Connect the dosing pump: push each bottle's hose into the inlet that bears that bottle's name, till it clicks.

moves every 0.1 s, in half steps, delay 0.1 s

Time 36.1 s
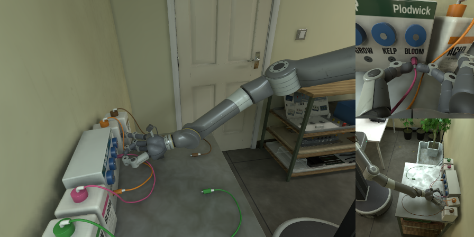C527 R439616395403517485485500599008t500483657i530606671m500514660r470601674e589551409

R476494478
hold
hold
R488496485
R497498493
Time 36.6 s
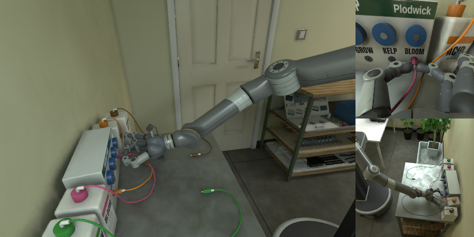C527 R439616395403517484484500599008t500483657i530605671m500514659r470601674e589551409

R502500497
R507500500
hold
R506500499501498498500t500519488i500491504m500472480
R503500499
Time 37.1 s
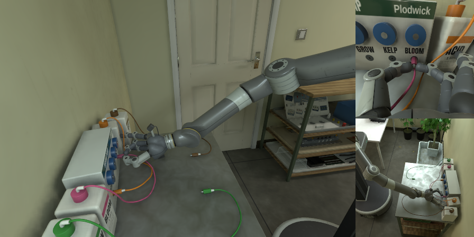C527 R440616396403517482482500598007t500483659i530603672m500513661r470601674e590550411

hold
hold
Ri500496502m500472480r500506497
R500500500t500513491i500501500m500480485
Rt500501496i500508496m500497494r500512492
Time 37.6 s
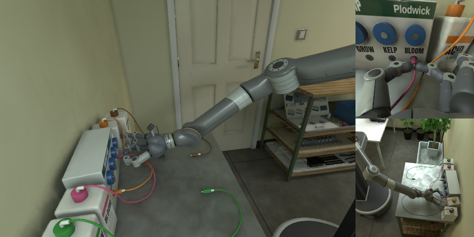C527 R440616396403517483482500598006t500483659i530601673m500513662r470602674e590550411

R501498498t500492500i500519488m500509498r500515489
R515490503502500494500t500491500i500514491m500511498
R531480508503502485500t500491500i500516488m500512501
R542474508506500480500t500496500m500505501r500505496
R546474503507498478500i500506495r500505496
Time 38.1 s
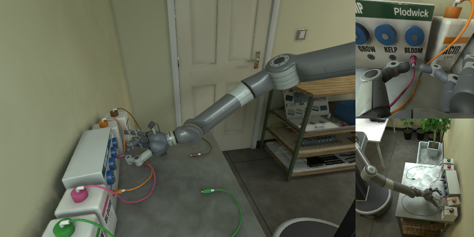C527 R443614397404523484483500599023t500476658i530618663m500522659r470616664e593546416

R552478505508498477500i500503497r500505496
R560482503510496473500r500505495e502382523
R570486502514496471500r500504496
R583490504514500471500r500504496e500364496
R591492506513504473500e506372487
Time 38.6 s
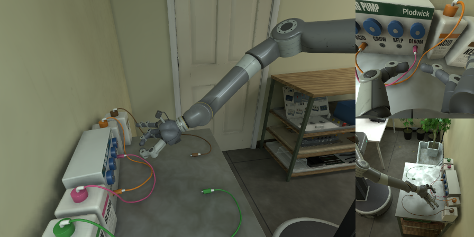C527 R459609398412545485481495598026t500475658i530624657m500523660r470620661e596517424

R597498508512508477500e502384475
R597502508512510481500e500394467
R597504508509512482500e499406461
R597504508509512482500e500420462
R597508508510510485500r500505496e505436470
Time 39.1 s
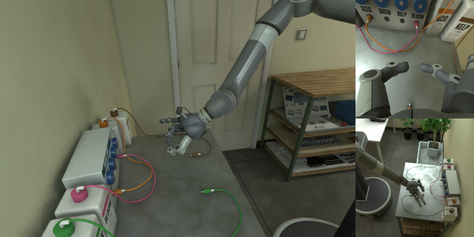C527 R486609400422563497487488598026t500475658i530625657m500523660r470621660e597487419

R596514507508508488500
R591522506505506492500
R581524507r500501499
R563522505
R543516504
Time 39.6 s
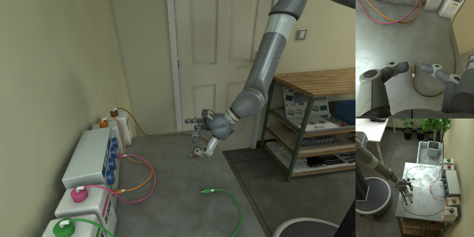C527 R513614402428569506492483598026t500475658i530625657m500523660r470625657e602477417

R521510501
hold
hold
hold
R491510503
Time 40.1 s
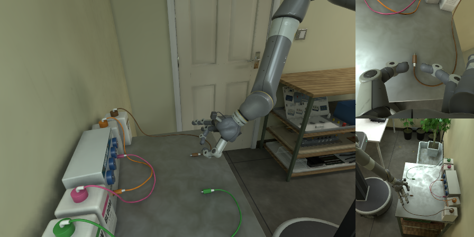C527 R518616402428569506492483598026t500475658i530625657m500523660r470625657e604479420

R484522506498498499500
R478532508498496499500
R477536509500496500500
R485532505
R492524502
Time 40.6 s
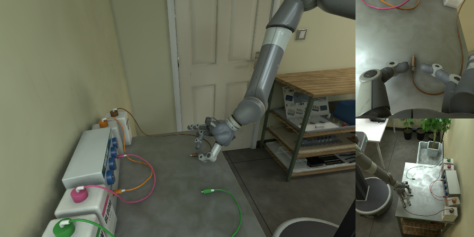C527 R514624404429570504490484598026t500475658i530625657m500523660r470625657e602485422

R498512499
hold
R500502500
hold
Rt500504500m500496500
Rm500495500
Rt500504500m500495500
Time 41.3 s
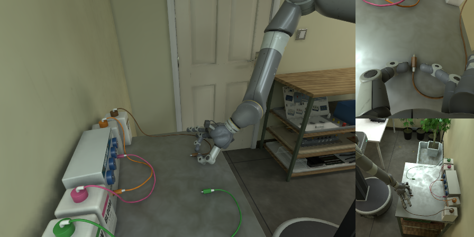C527 R513626404429570504490484598022t500476658i530625657m500522660r470625657e601489422

Rt500503500m500495500
Rt500503500m500495500
Rt500503500m500495500
Rt500504500m500495500
Rt500504500m500495500
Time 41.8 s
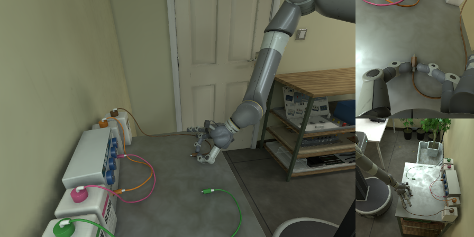C527 R513626404429570504490484598010t500481658i530625657m500514660r470625657e601489422

Rt500501500m500498500
Rt500502498i500498502m500495497r500498502
Ri500496504r500496503
Rt500503498i500494505m500494497r500496503
R500498500m500494497r500496503
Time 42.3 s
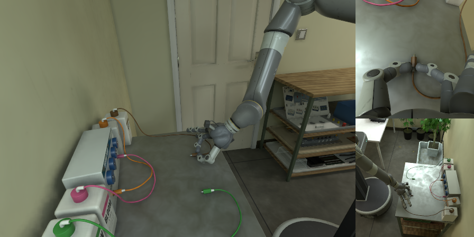C527 R513626404429570504490484598008t500482658i530623659m500512660r470622659e601489422

R500482500t500504499i500496503m500493497r500492506
R498460499500498500500t500505498i500493505m500492496
R487440494499498502500i500492506r500492506
R473434487t500506497i500492506m500491495r500492505
R446452480495498504500i500492505m500490495r500492505
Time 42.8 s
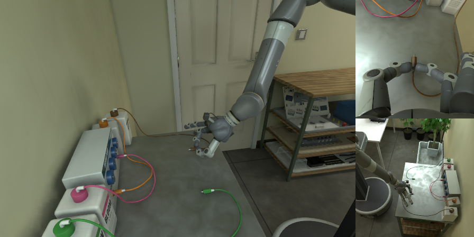C527 R511616403428569503489484598007t500482658i530613667m500512660r470613666e603482421

R425474473491498506500t500507497m500489494r500492505
R415492469491498506500i500495503r500494504
R413498468491498506500t500508496i500494503m500487493r500494504
R413500465490498508500r500496502
R415502467492496509500t500509496m500486492r500498501
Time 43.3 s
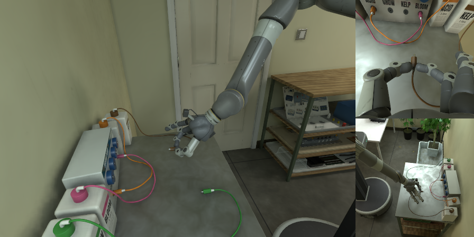C527 R489611396424565496488491599007t500482658i530603672m500512661r470602673e597484417

R415502469492496509500t500509495i500501500m500485491r500501499
R413502468492498509500t500510495i500502499m500484491r500503499
R415504469493498507500t500510494i500503499m500483490r500503498
R418508469494498506500t500511494i500502499r500502499
R425516476495500504500m500482489
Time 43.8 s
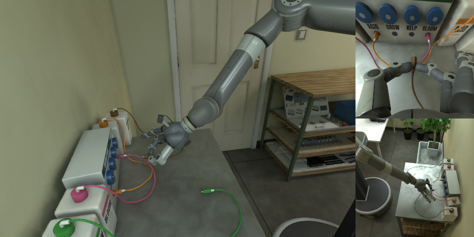C527 R465611387420560489485498599007t500482658i530604672m500512661r470604672e588499414

R435522480495500504500m500481488
R450522485t500512493
R465518492i500499500m500480487r500499500
R482510495
Rt500513492i500497501m500479486r500498501
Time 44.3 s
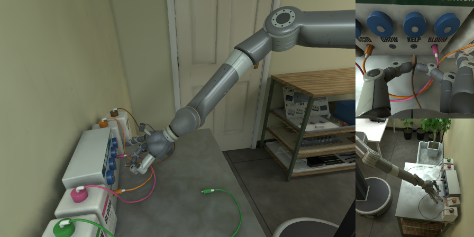C527 R450616382419558488485500599007t500482658i530604672m500512661r470604672e580512407

Rt500512494i500494503m500481489r500495503
Rt500509495i500493504m500486492r500493504
R497500501i500494503r500493503
R487500499i500496502m500485492r500495502
R477500495500498500500
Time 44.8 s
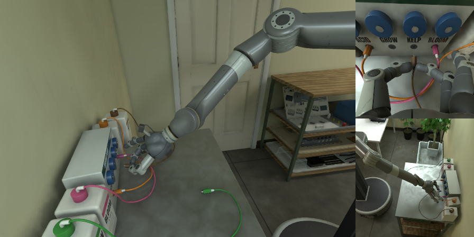C527 R449617382419558488485500599007t500482658i530597675m500512661r470596675e580513406

R475500494
R480502494
R484500495
R488500497502500501500
R492498497500498504500t500510494i500498501m500484490
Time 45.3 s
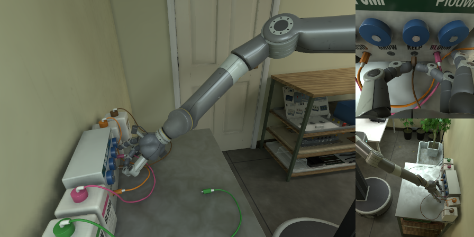C527 R444617381419558487485500599007t500482658i530596675m500512661r470595676e577517403

R494496498499498509500t500512493m500481488
R493492500499498513500t500513492m500479486
R491488499498496518500t500515491m500476484
R489486498498496522500t500517490m500474482
R489486498499496523500t500518489m500472480
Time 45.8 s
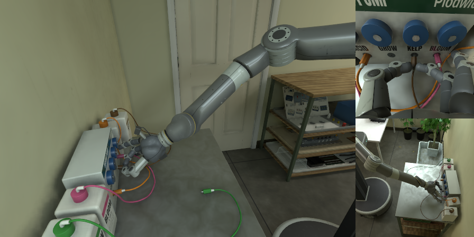C527 R443616381414549486484501599007t500482658i530596676m500512661r470595676e581524408

R492492497500498514500
hold
hold
R494496498501498503500
hold
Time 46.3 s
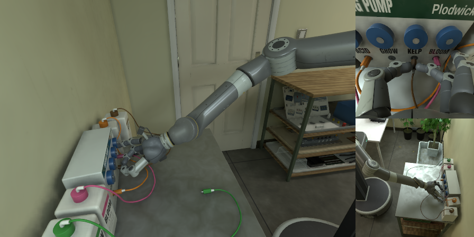C527 R442615381410541485484500599007t500482659i530596676m500512661r470595676e585533412

hold
Re498494496
hold
Re488486490
Re485478486
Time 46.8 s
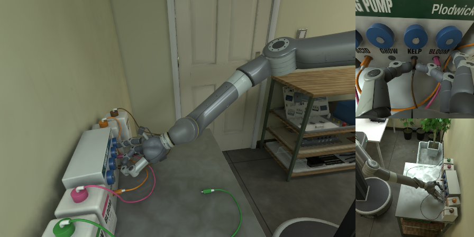C527 R442615381410541485483500599007t500482659i530596676m500512661r470595676e585534412

Re487480487
Rm500472480e485484486
R497498498501500503500t500515490i500504498m500477484r500505498e490488489
R498500499501500506500t500506495i500512493m500491493r500515492e501502498
R500500500500498512500t500499499i500522487m500503498r500522487e511528509
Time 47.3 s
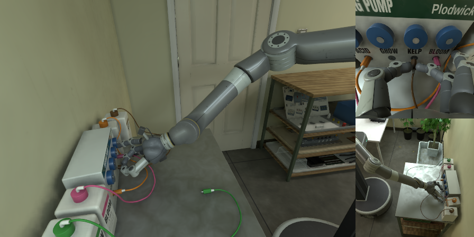C527 R442615381410540485484500599007t500482659i530597675m500512661r470597675e582528409

R500500500497498519500t500497499i500521486m500506499
R503504502495500523500i500517488m500507500r500515489
R506504506495502523500i500517487r500510492
R507508507497502519500i500514489m500502500r500507494
R509510508497502515500i500514488
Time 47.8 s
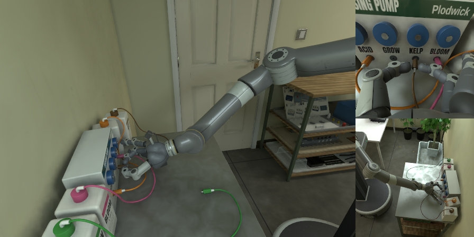C527 R443616380404523483483500599016t500480658i530618663m500519660r470622659e587541411

R507508504496500509500m500499500
R504504500i500499500
Ri500498502m500499500
hold
Ri500502498
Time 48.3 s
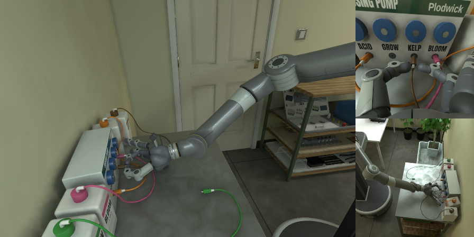C527 R444617381403518483483500599015t500479658i530624658m500518660r470624657e589547411

R501500498500502500500i500501499
R502498494500504500500
hold
hold
hold
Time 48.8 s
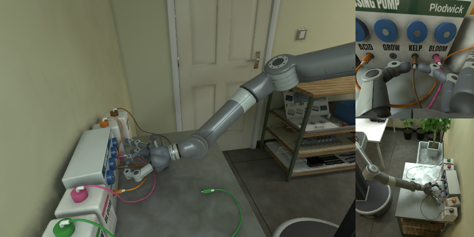C527 R444617380403518485485500599015t500479658i530624658m500518660r470624657e589547411

Rt500505500i500501499m500495500
hold
Rm500495500
Rt500504500m500495500
Rt500501499m500497498
Rt500507495i500499501m500487492r500495504
Rt500514491i500495504m500477485r500493506
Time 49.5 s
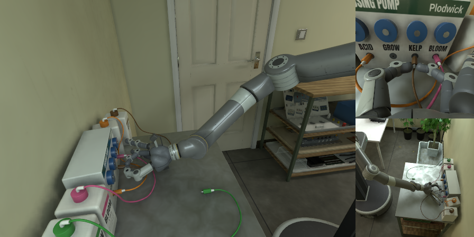C527 R444617380403518485485500599007t500483658i530623659m500514661r470624657e589547412

Rt500517489i500492507m500473482r500492506
R500498500i500491507r500492506
R498492503500498500500i500492506r500492506
R491488503500496500500t500518489i500492506r500492505
R482490498i500493505m500473482r500492505
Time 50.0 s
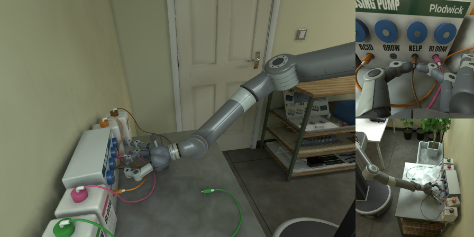C527 R444616381403518484484500599007t500483659i530613666m500513660r470614665e589547412

R475496491r500492505
R468498487i500499501r500492505
R468498484r500492504
Rr500492504
R475496487r500493504
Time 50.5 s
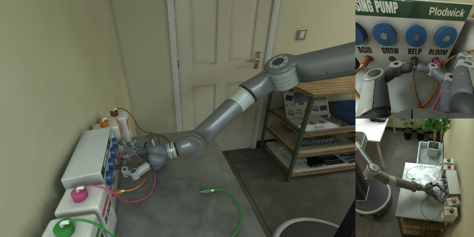C527 R442616380403518484483500599008t500484657i530608670m500514660r470602673e587547409

hold
R476496489
hold
hold
R480496494
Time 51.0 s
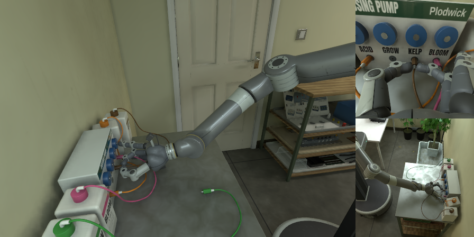C527 R441616379403518484483500599008t500484657i530608671m500514659r470595676e587547409

R489496498
R500498500
R506500502
R508500503
R508502503
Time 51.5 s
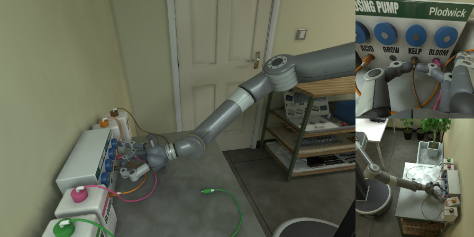C527 R442616379403518484483500599007t500483659i530607671m500513661r470595676e587547410

Rt500519487m500472480
hold
R505500503
Rt500519487m500472480
R503500499t500513491i500505496m500480486r500508496
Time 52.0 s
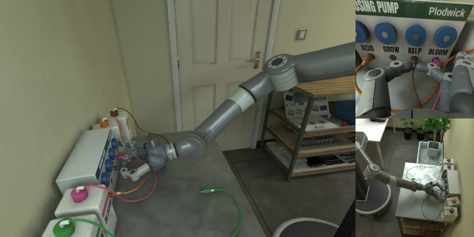C527 R442616379403518483483500599006t500483660i530607671m500513662r470595676e588547410

R501500498t500501497i500510493m500497494r500520488
Rt500493498i500518486m500509498r500521487
R503498499t500491499i500518485m500511499r500516489
R513490501500502496500t500491500m500512501r500513490
R525482502503506488500t500495500i500505495m500506501r500510492
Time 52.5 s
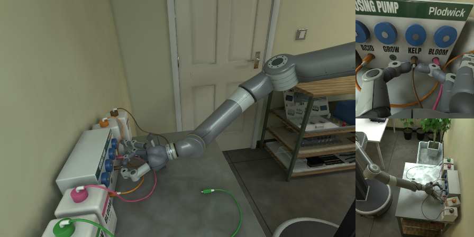C527 R442616379403518483483500599016t500479658i530620661m500518659r470615664e588546410

R538478500505508482500i500505495m500501500
R547476497504506479500i500505496
R557478489507502474500
R568482479512498470500t500501500
R578486474515496469500t500501500i500501499
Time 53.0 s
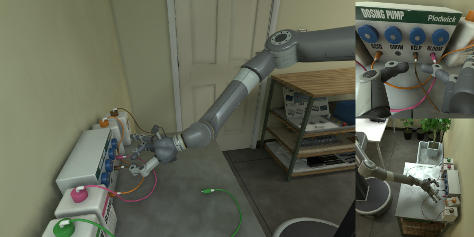C527 R453610378407534489488499599026t500474658i530624658m500523660r470625657e589525417

R585488471514494471500
R589492472512492474500
R593498474511490479500
R591502473511490483500
R590504470510490485500
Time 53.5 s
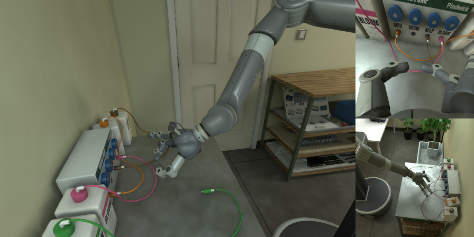C527 R475608372417555490482491598025t500475658i530625657m500523660r470625657e589494412

R592504471510490485500
R592504471509488487500
R592508471508490488500
R589514472506492490500
R587520472504494493500e505494503
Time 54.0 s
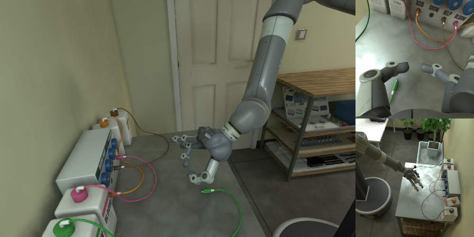C527 R504610363427567488470485594025t500475658i530625657m500523660r470625657e592480409

R581524474e503512514
R565522480e501518513
R547516485e501516510
R527510491e500510507
R509504497e501504503
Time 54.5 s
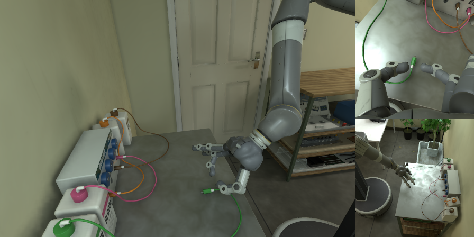C527 R523615357429569487467484593025t500475658i530625657m500523660r470625657e593482411

R503502499501500498500
R500500500
hold
hold
R496504500500504500500
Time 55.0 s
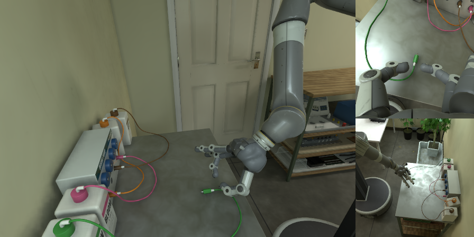C527 R525616356430570488467484593025t500475658i530625657m500523660r470625657e592482411

R491510499500510500500
R488516500500514500500
R484520502500518500500
R482522503500522500500
R481524500500522500500
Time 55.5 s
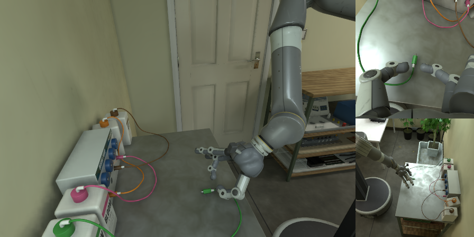C527 R522619357429570495477484596025t500475658i530625657m500523660r470625657e588486408

R486526500502516501500
R491526499
R496518500500502500500
hold
hold
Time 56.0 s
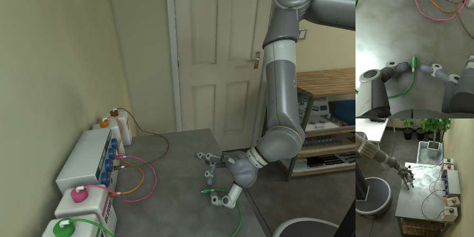C527 R519626357428570503489484598025t500475657i530625657m500523660r470625657e583494405

Rt500499501
Rt500500501m500499500
Rt500504501m500495500
hold
Rt500504500m500495500
Rt500504500m500495500
Rm500495500
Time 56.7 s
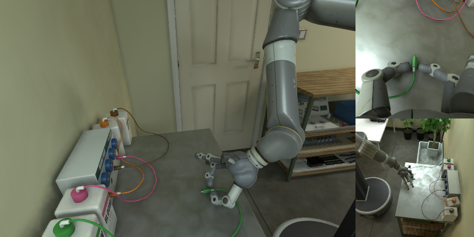C527 R519626357429570503489484598017t500479658i530625657m500518660r470625657e583494405

Rt500503500m500495500
Rt500504500m500495500
Rt500504500m500495500
Rt500502498i500499501m500495497r500499501
Ri500497503r500496503
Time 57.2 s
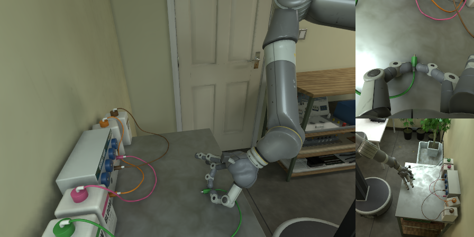C527 R519626357429570503489484598008t500482658i530625657m500513661r470625657e583494405

Rt500503498i500496503m500493497r500494505
Rt500504498i500496503m500493497r500493506
R500486500t500505498i500496503r500494505
R500466500i500492506m500492496r500492506
R490446501499500502500t500506497m500491495r500492505e517452499
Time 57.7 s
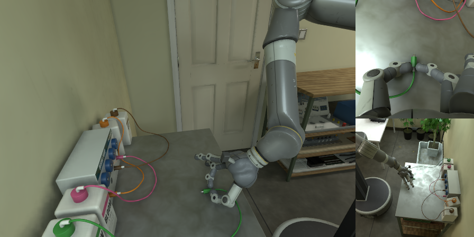C527 R519625357429570503489484598007t500482658i530620661m500512660r470618663e583492405

R476432504i500492506m500490495r500492505e523442498
R451444509496500502500t500507497i500492505m500489494r500492505e518456495
R424470511492500505500i500492505r500493504
R409488515491500506500t500508496i500492505m500488493r500493504
R407496516492500509500i500492505m500487493r500494504
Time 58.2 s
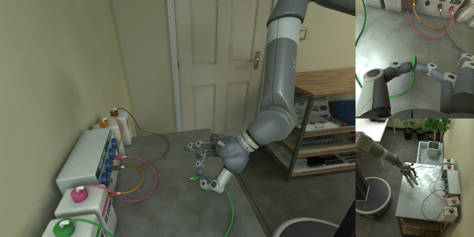C527 R511611358427569502489486598007t500482658i530609669m500512660r470607670e587482404

R408500514492500509500t500509495i500494503m500486492r500496502
R408502514492500509500i500497501r500499501
R407502516490500508500t500510495i500501499m500485491r500501499
R407502516490500508500i500503498m500484491r500503498
R408504514493500507500t500510494i500504498m500483490r500503498
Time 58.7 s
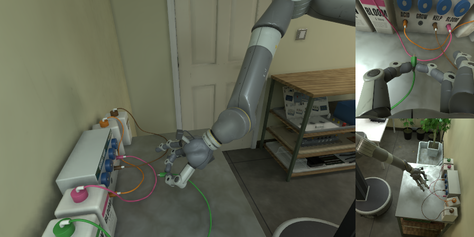C527 R482611363422563496490494599007t500482658i530600673m500512660r470601673e584491405

R408508510493500507500t500511494m500483489
R416514505494502506500m500482489r500502499
R427520503497502505500t500512493m500481488
R443522497498500503500
R458522495t500513492i500499501m500479487r500499501
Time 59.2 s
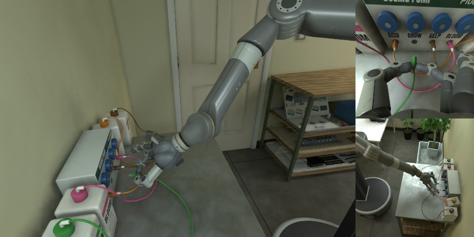C527 R457613366419558493491500600007t500482658i530604671m500512661r470604671e578504401

R476514497
Rt500514492i500497501m500478486r500497502
hold
Rt500515491i500497501m500477485r500497501
Ri500497502r500496502
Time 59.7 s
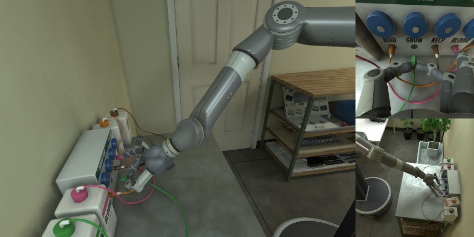C527 R451616365418557493491500600007t500482658i530602673m500512661r470603672e575509398

R489502498t500512493i500493503m500482489r500492504
R478504498500498500500t500509495i500493504m500485492r500491504
R474504495t500510494m500484490r500494503
R475502494t500509495m500485492
R482500495t500510495i500499500m500485491
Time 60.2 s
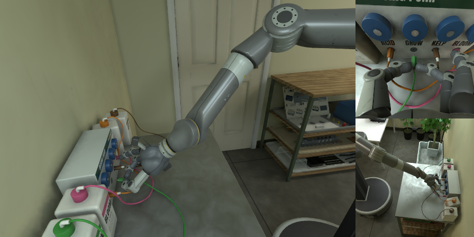C527 R448617365419558492491500600007t500482659i530595676m500512661r470596675e573511395

R485500497
R491502499498498503500t500511493i500501499m500482489r500498501
R496498500497498508500t500513492m500480487
R496496500499498513500t500515491m500477485
R493492500499496516500t500516490m500475483
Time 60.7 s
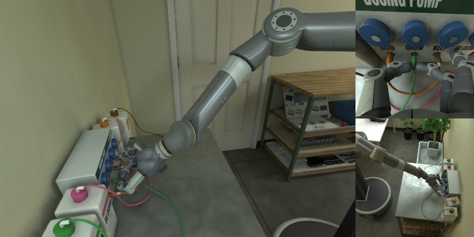C527 R445617364417556492491500600007t500483659i530594676m500512661r470597675e573514395

R491490499497496519500t500518489m500472481
R489490498497498524500
R491494499497498519500
Rt500518488
R491494499
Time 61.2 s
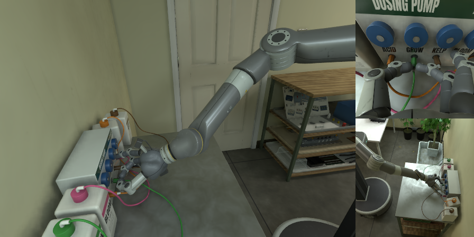C527 R444616364410543491490500599007t500483659i530594676m500512661r470596676e578527404

hold
hold
R496498500500500504500
R500500500500500507500t500514491i500508496m500479486r500506497
R500500500499500513500t500505496i500520489m500494494r500517490
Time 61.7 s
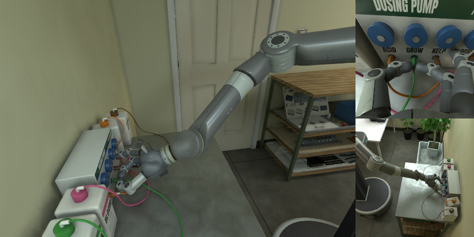C527 R444615364409540491490500599007t500483659i530594676m500512661r470596676e579529404

R500500500497500519500t500498499i500524486m500504499
R502502501497500524500t500497499i500520487m500506499r500518488
R503504502497500524500t500496500i500513490m500506500r500520485
R503508502499500521500i500507494m500504500r500520484
R506510502499500516500t500497500m500501500r500516485
